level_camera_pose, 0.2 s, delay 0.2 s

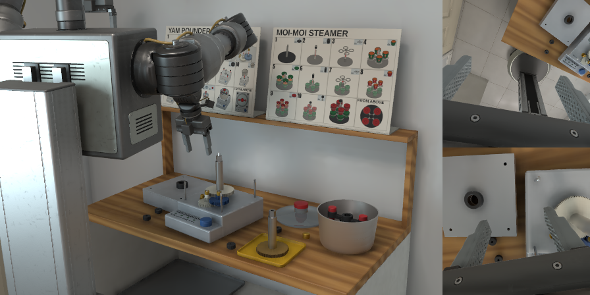R -88 488 1715, 13 97 21, 85 0 -53, 70. L -415 114 1837, 0 100 0, 92 0 -39, 110. Camera 703, -1 27 96, 100 3 0
R478622679513597521585500447070 L396528709500600500592500461110

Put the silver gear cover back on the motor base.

R465641696518590541592500460070
